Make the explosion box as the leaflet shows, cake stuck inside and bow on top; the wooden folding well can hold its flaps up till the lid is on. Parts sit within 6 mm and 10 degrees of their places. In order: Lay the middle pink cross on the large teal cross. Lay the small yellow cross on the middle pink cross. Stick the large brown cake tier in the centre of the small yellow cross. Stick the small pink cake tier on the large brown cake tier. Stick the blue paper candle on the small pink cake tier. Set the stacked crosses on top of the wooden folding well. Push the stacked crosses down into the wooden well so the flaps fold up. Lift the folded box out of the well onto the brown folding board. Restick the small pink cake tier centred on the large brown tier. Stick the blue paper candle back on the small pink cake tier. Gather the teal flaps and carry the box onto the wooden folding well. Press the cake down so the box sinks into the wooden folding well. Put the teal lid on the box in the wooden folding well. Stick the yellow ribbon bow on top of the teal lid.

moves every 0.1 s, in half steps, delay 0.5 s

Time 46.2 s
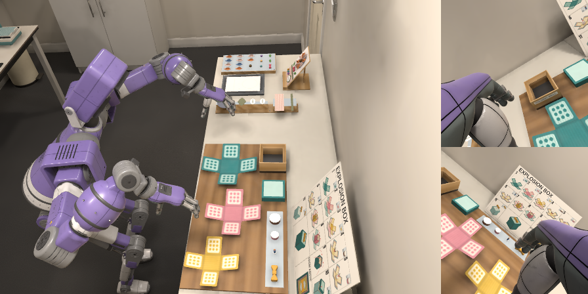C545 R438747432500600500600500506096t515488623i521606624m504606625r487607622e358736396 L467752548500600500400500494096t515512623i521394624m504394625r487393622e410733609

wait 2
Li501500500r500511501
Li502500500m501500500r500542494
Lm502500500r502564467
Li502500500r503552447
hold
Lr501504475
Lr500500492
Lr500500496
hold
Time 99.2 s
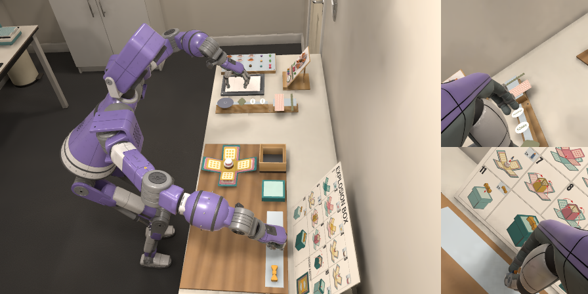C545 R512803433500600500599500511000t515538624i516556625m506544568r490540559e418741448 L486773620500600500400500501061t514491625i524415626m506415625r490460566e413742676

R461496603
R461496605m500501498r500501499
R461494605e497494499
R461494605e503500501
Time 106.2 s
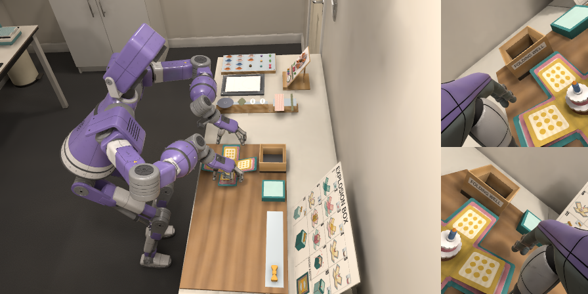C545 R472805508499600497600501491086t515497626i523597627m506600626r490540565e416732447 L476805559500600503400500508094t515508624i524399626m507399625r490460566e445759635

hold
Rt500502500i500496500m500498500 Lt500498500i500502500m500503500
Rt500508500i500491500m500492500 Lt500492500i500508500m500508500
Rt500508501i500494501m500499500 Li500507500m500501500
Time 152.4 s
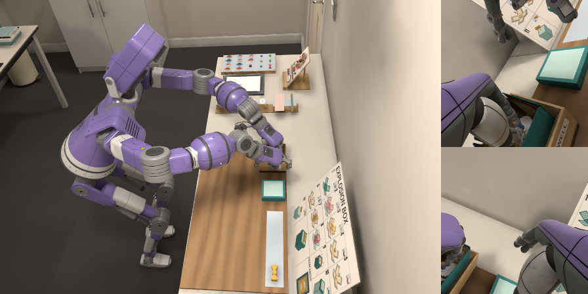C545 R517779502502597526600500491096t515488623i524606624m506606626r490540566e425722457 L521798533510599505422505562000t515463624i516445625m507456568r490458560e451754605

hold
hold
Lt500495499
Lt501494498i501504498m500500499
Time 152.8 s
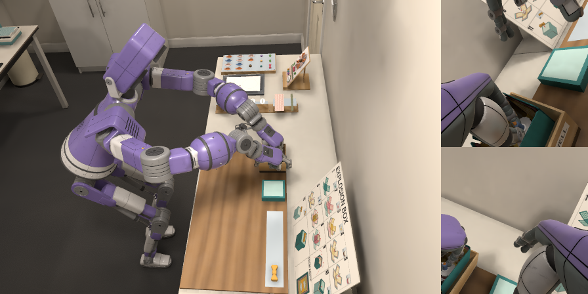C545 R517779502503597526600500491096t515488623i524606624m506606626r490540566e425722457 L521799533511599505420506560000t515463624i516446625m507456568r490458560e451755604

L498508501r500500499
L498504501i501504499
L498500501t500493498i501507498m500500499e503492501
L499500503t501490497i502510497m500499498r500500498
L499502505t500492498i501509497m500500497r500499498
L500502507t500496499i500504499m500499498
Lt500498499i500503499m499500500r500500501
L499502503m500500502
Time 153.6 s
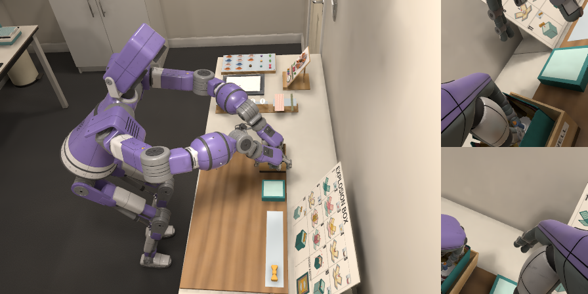C545 R517779502502597526600500491096t515488623i524606624m506606626r490540566e425722457 L521799533511599505420505560000t516462624i516445625m507456567r490458559e451754605

Lm500501503r500501502
Lr500501502
hold
Lt501495499i501505498
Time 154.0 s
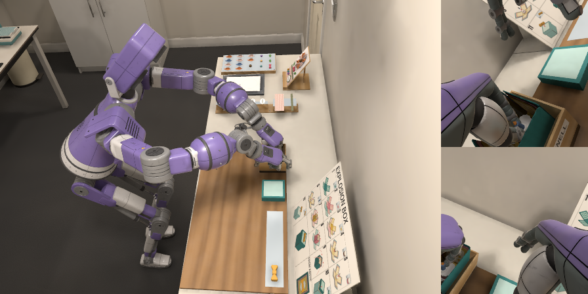C545 R517779502503597526600500491096t515488623i524606624m506606626r490540566e425722457 L520799534510599505420505560000t515462624i516446625m507455564r490457557e451754606

Lt501494499i501506498m500500499r500500499
Li501507498r500499498
Lt500493498i501508498m500499498
Lt500492497i501508497m500499497r500499498
Lt501494498i501506498
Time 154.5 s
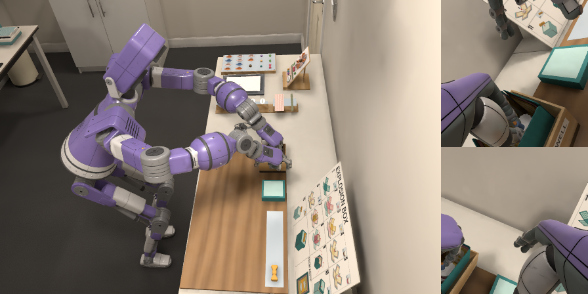C545 R517779502502597526600500491096t515488623i524606624m506606626r490540566e425722457 L520799534510599505420505560000t515462624i516446625m507456567r490459559e451754606

L503500498t501496499i501504498m500501500
L506498494t500499500i500500499m500501502r500501502
L505500492t500502501i499496501m500501506r500501507
L503502493
Lm500500504r500501503
Lm499500503r500500503
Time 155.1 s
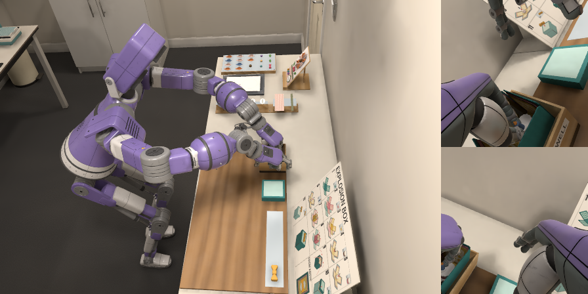C545 R517779502502597526600500491096t515488623i524606624m506606626r490540566e425722457 L520799534510599505420505560000t515460623i517448624m507455564r490457557e451754606

Lm499500504r500500504
Li500499500m499500505r500500504
Lm500499506r500500505
Lt500504500i500496500m500498506
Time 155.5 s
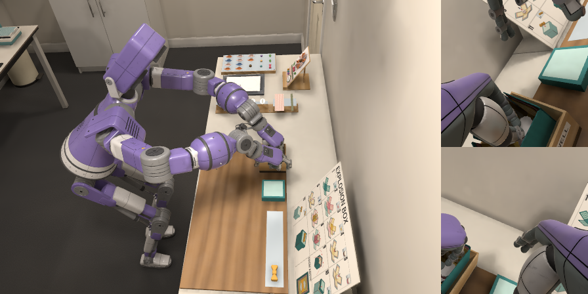C545 R517779502503597526600500491096t515488623i524606624m506606626r490540566e425722457 L521799533511599505420505560000t515462624i516445625m507457569r490459562e451754604

Lt500506500i499494500r500499504
Lm500497504
Li499495500
hold
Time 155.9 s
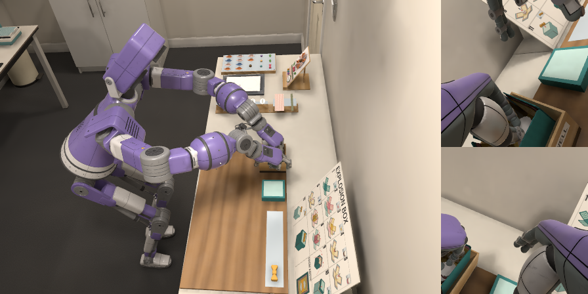C545 R516779502503597526600500491096t515488623i524606624m506606626r490540566e425722457 L521799533511599505420506560000t515462624i516444625m506458573r490461565e451754604

L504506500i499497501r500499500
L504512500i499497501
L503516498m500498501r500499499
L504518500
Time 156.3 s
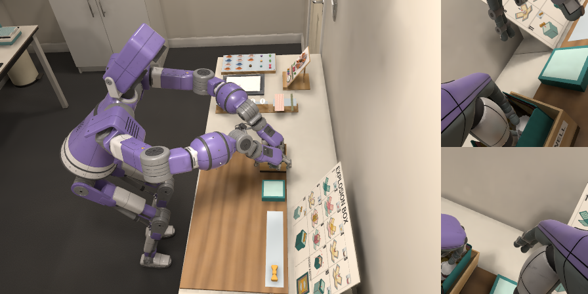C545 R517779502503597526600500491096t515488623i524606624m506606626r490540566e425722457 L521799533511599505420506560004t515468624i516440625m506457576r490460568e451754605

L504518500r500500499
Lm500497501
Lr500500499
Lm499497501
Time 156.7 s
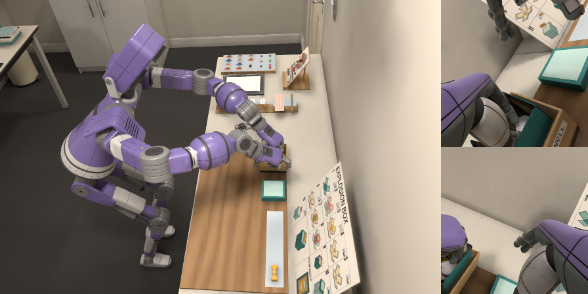C545 R516779502503597526600500491096t515488623i524606624m506606626r490540566e425722457 L521799533512599505420507560005t515468624i515439625m506457576r490460568e451755605

hold
Li500501500
hold
hold
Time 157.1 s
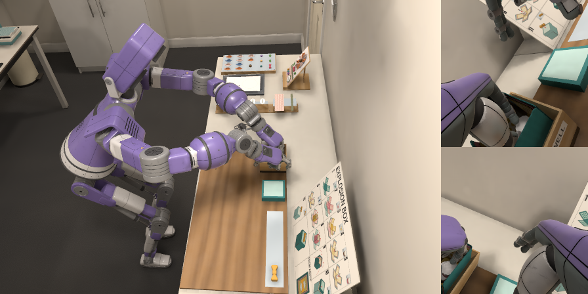C545 R516779502503597526600500491096t515488623i524606624m506606626r490540566e425722457 L521799532513599504421508560006t515468624i515438625m507456574r490460567e451755605

Li500501500
Lr499499501
L504508502i500502500m500499502
L501502502
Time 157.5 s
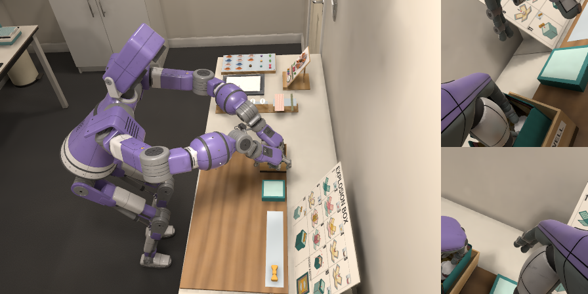C545 R516779502503597526600500491096t515488623i524606624m506606626r490540566e425722457 L521800532513599504421507560007t515468624i515437626m506456574r490460566e451755605

L499490503
L498476504r500500501
L497462507499506505500m501499501
L495452508496512509500m500501499r501501500
L496448512493514511500m500501499
L496446512493516511500
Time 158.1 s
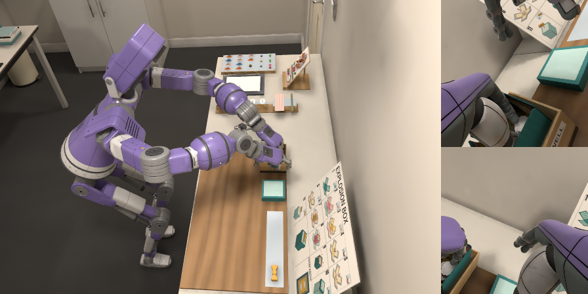C545 R517779502502597526600500491096t515488623i524606624m506606626r490540566e425722457 L520799533512599505420506560006t515468624i515438626m506456575r489459566e451754605

L496456509495514510500m500501499
L498470504497510507500i500499500
L499486503
hold
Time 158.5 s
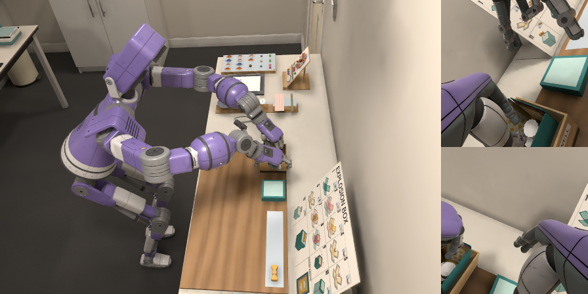C545 R517779502503597526600500491096t515488623i524606624m506606626r490540566e425722457 L519790534506600502424504565006t515468624i515439626m506456575r490460567e451750607

hold
hold
hold
hold
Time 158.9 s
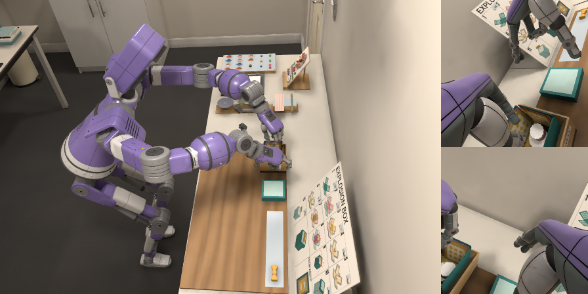C545 R517779502502597526600500491096t515488623i524606624m506606626r490540566e425722457 L519783535502600499429502571005t515468624i516439626m506456574r490460567e452748607

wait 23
L504500500500500504500
L511500498501500509500
L517498497502500515500
L522496498502500520500
L521496497502500520500
L512498497501500513500
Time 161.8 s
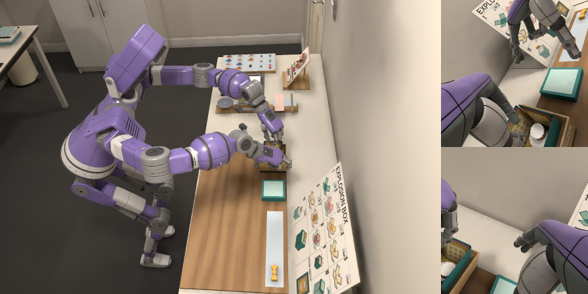C545 R517779502502597526600500491096t515488623i524606624m506606626r490540566e425722457 L519783536500600499429501571005t515468624i516439626m506456574r490460567e452747607

L503500501e481472434
Le493492481
L502502503500498500500
hold
